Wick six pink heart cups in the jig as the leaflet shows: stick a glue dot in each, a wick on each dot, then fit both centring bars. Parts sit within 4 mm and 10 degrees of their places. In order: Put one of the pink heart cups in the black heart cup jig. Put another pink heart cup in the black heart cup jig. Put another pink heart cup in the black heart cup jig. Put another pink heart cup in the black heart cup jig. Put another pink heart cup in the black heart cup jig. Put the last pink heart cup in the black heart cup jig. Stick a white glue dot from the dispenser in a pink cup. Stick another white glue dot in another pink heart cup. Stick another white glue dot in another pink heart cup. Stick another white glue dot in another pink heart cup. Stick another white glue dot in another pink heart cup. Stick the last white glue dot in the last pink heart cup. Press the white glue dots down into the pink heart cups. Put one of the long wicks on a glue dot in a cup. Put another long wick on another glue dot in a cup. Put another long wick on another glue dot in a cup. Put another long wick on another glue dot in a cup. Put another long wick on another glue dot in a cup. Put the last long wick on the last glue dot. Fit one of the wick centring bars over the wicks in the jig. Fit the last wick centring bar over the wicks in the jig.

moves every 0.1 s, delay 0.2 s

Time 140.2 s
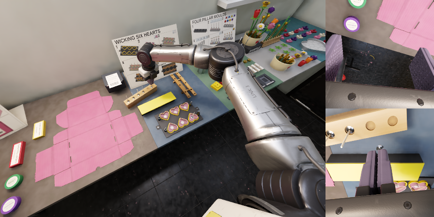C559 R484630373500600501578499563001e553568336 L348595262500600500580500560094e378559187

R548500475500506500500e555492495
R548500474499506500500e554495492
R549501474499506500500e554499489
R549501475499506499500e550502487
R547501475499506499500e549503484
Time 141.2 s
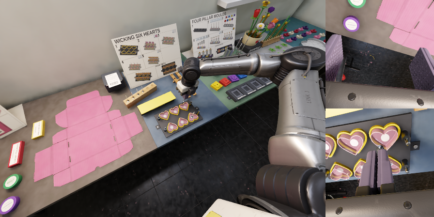C559 R531632347500600501589500546001e606566326 L349594262500600500580500560094e378559187

R501515499499500499500
hold
hold
hold
R500507501
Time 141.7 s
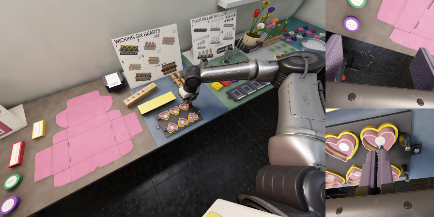C559 R533640346500600500589500545001e608569325 L348594262500600500580500560094e378559187

R500514501
R500514501
R500509501
R500505500
R500503500
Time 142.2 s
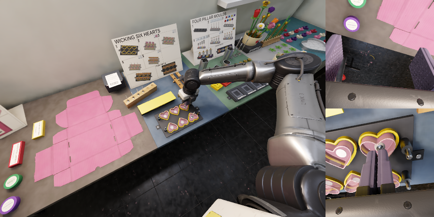C559 R533644347500600500589500545001e607570326 L348594262500600500580500560094e378559187

hold
hold
R500499500
R500497500
hold
hold
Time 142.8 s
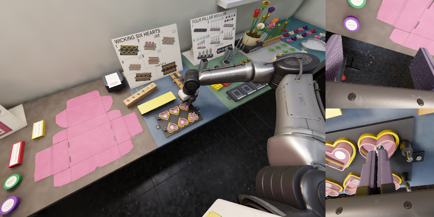C559 R533645347500600500589500545001e607571326 L348594262500600500580500560094e378559187

hold
R500501500
R500502500
R500502500
hold
hold
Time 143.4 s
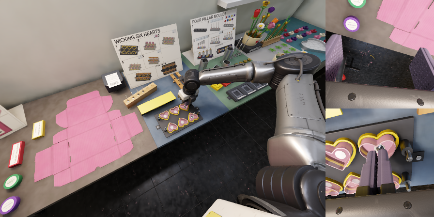C559 R533645347500600500589500545001e607571326 L348594262500600500580500560094e378559187

R500500500500500500519
hold
hold
hold
hold
hold
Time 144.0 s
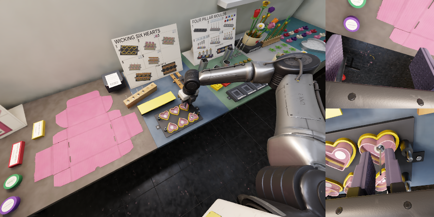C559 R533645347500600500589500545020e607571326 L348594262500600500580500560094e378559187

R500498500
R500486500
R499472501
R493467503
R484470506500498500500e489486505
R470480511500496500500
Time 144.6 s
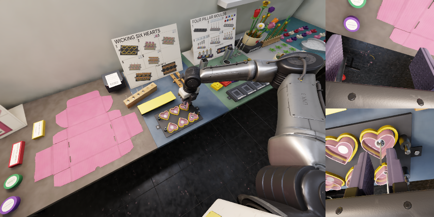C559 R533639347500600500589500545020e608569325 L348594262500600500580500560094e378559187

R458489515500495500500
R451497517500495500500
R448499518501494500500
R446500518500494500500
R446500518500494500500e445499509
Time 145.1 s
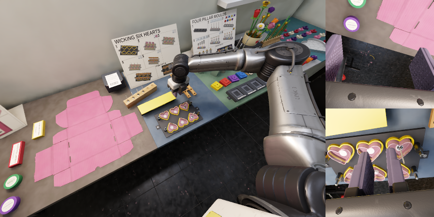C559 R516630353500600500586500551020e593565332 L348594262500600500580500560094e378559187

R446501519500494500500e442500506
R446500519501494501500e444502502
R447500519501494501500
R450501517501494500500
R461502513501495500500
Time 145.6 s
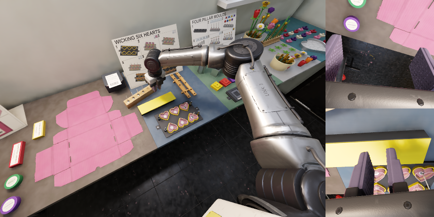C559 R488630363500600499580500560020e563565336 L348594262500600500580500560094e378559187

R474503509
R488502506
hold
hold
hold
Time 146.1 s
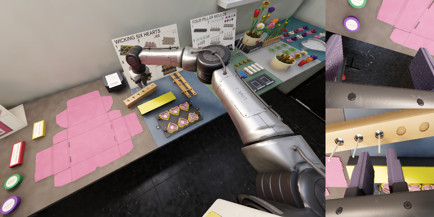C559 R470631369500600500575500566020e542569334 L348594262500600500580500560094e378559187

R498506503500499500500
R495513506
R496517504
R498517501
R500511500
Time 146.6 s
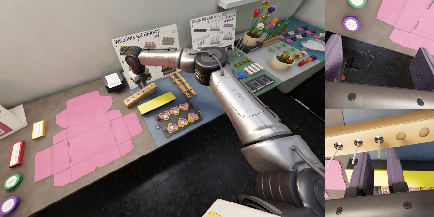C559 R470633370500600500575500566020e540571334 L348594262500600500580500560094e378559187

hold
R500500501
hold
R500500500500500500494
hold
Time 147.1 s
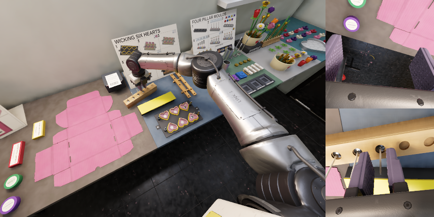C559 R469638371500600500575500566020e539574333 L348594262500600500580500560094e378559187

hold
hold
R500500500500500500495
hold
R500500500500500500497
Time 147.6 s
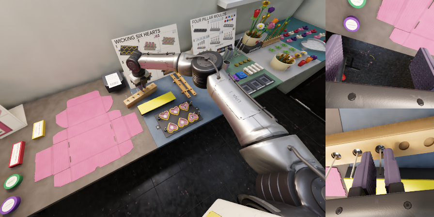C559 R469638371500600500575500566010e539574333 L348594262500600500580500560094e378559187

hold
R500498500500500500497
R501488500e502490501
R502478499
R506479495500501500500
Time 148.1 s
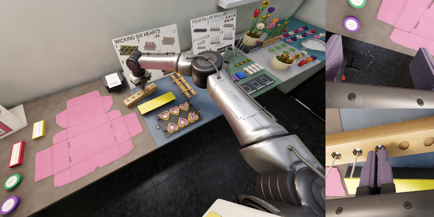C559 R469638371500600500575500566001e539574333 L348594262500600500580500560094e378559187

R513486489500502500500
R524494480500503500504
R533498473499504500500
R540500468499505500500e549491505
R541500466500505500500e548489502
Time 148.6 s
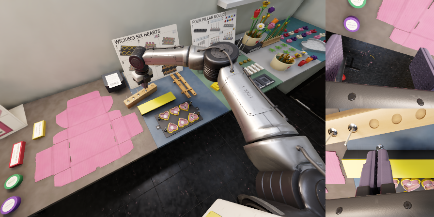C559 R476630365500600501577500564001e548567335 L348594262500600500580500560094e378559187

R541500465500505500500e548491499
R542500464499505500500
R542501464499505500500
R542501465499505499500
R542500465499505499500e543498491
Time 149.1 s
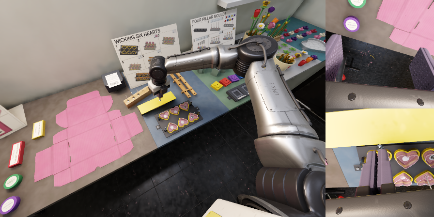C559 R498629346499600501583500556001e574563336 L348594262500600500580500560094e378559187

R541500465499505500500
R540501466500505500500
R539504468500505499500
R530510475499504499500
R520518483499503500500
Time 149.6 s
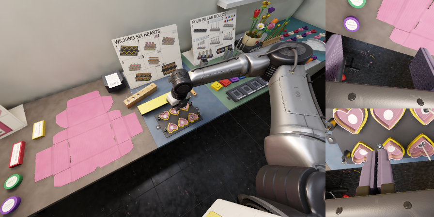C559 R519630328500600501587500549001e597564330 L348595262500600500580500560094e378559187

R511523491
R504522496
R501514499
hold
hold
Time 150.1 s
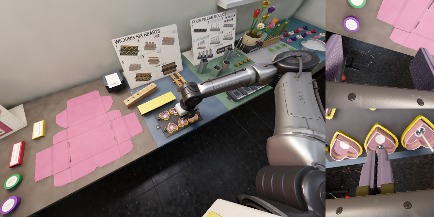C559 R527640321500600500589500545001e605569327 L348594262500600500580500560094e378559187

hold
R500508501e497500501
R500514501e495502502
R500513501e495502502
R500508500e498503501
R500506500e498503501
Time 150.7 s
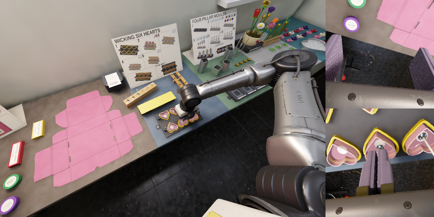C559 R527642321500600500589500545001e604569328 L348594262500600500580500560094e378559187

R500504500
hold
hold
hold
R500499500
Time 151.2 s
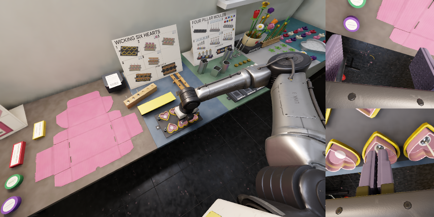C559 R527646322500600500589500545001e603571328 L348595262500600500580500560094e378560187

R500498501
R500497501
hold
hold
hold
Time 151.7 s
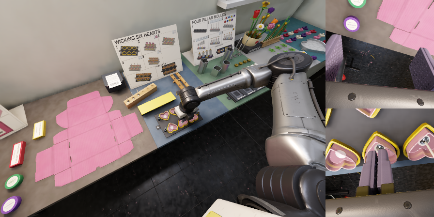C559 R527646322500600500589500545001e604571328 L348595262500600500580500560094e378560187

R500502499
R500504500
R500503500
hold
hold
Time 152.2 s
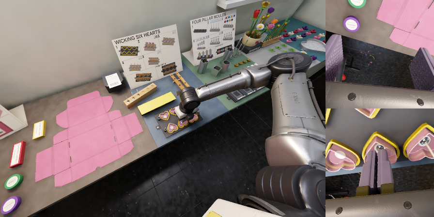C559 R527646322500600500589500545001e603571328 L348595262500600500580500560094e378560187

R500501500500500500519
hold
hold
hold
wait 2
R500492500
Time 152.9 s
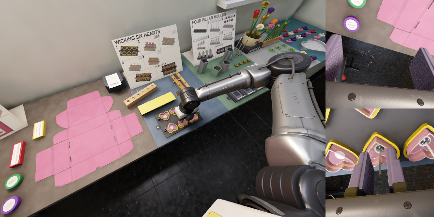C559 R527647322500600500589500545020e603571328 L348595262500600500580500560094e378560187

R500479500
R497469502
R491467506
R482474512500498500500
R470484519500496500500e471488511
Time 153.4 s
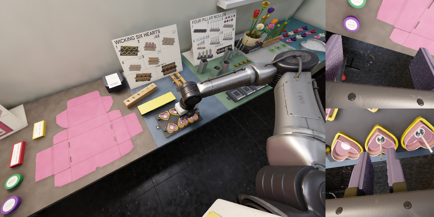C559 R527639322500600500589500545020e605569327 L348595262500600500580500560094e378560187

R461493525500495500500e460489514
R456497529500495500500
R454500529500495500500
R453500529500495500500
R453500530501495500500
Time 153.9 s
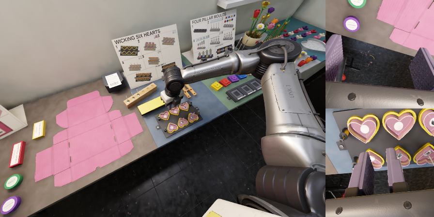C559 R508631334500600500585500552020e590563333 L348595262500600500580500560094e378559187

R453500530501495500500e450501505
R454501530501495500500e451501502
R453501530500495501500e451503499
R454501529500495500500
R455500529501495500500
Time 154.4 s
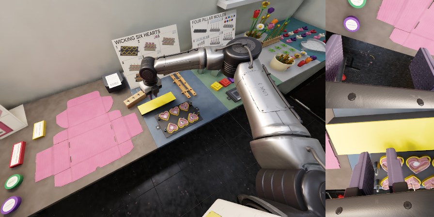C559 R483631350500600500580500560020e564564336 L348595262500600500580500560094e378559187

R461501525501495500500
R472503518
R485503510501498501500
R495503505
hold
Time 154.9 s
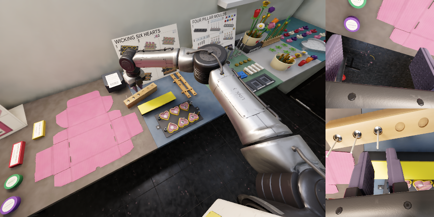C559 R464630363500600500576500565020e539568333 L348594262500600500580500560094e378559187

hold
hold
R497506503
R495513506
R496517504
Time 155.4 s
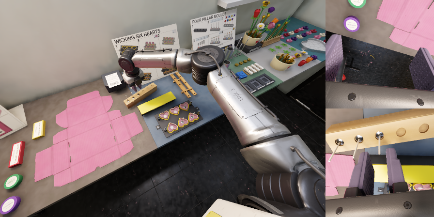C559 R463631364500600500575500566020e537569333 L348594262500600500580500560094e378559187

R499517501
R500511500
hold
hold
hold
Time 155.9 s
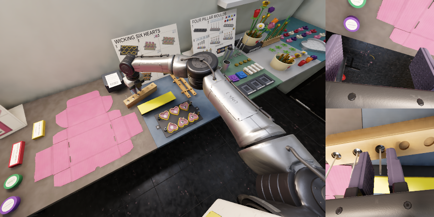C559 R462638365500600500575500566020e534574332 L348594262500600500580500560094e378559187

R500500500500500500494
hold
hold
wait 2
R500500500500500500495
hold
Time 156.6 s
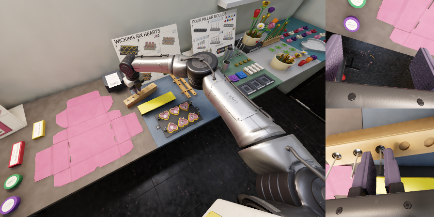C559 R462638365500600500575500566014e534574332 L348594262500600500580500560094e378559187

R500500500500500500497
hold
R500500500500500500497
hold
hold
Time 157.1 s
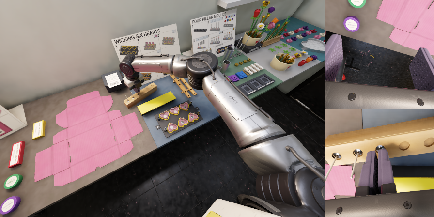C559 R462638365500600500575500566002e534574332 L348594262500600500580500560094e378559187

R501494500e499493500 Le500499500
R501482500
R504477499500501500504
R510482496
R521491490499503499500
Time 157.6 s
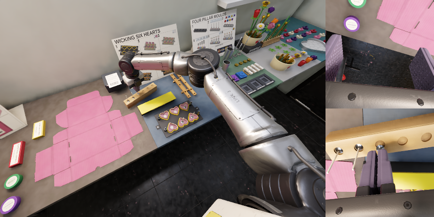C559 R462634365500600500575500566001e535571332 L348594262500600500580500560094e378559187

R533496485500504500500
R542500481500505500500e548490509
R547500479500506500500e552489506
R548500478499506500500
R548500478499506500500
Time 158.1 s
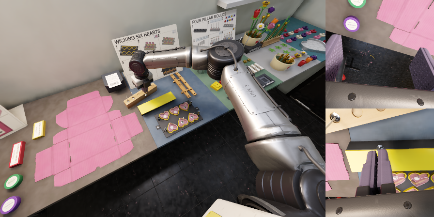C559 R477630358500600501579500561001e551566336 L348595262500600500580500560094e378559187

R549500478499506499500
R548501478499506499500
R548501478499506500500e549498492
R546501479500506500500e547497490
R539506482500505499500
